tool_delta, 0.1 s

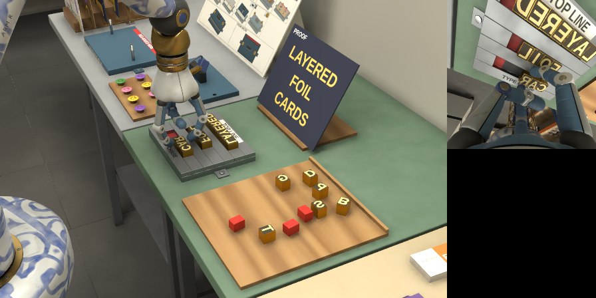R -119 656 1068, -2 100 -1, 41 0 -91, 36, tips 0 28 103, 22 12 146, -21 12 147. Base. Camera 689, -2 54 84, 100 4 0

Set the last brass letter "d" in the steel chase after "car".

R500500497t500500500i500500500m500500500 B500500500
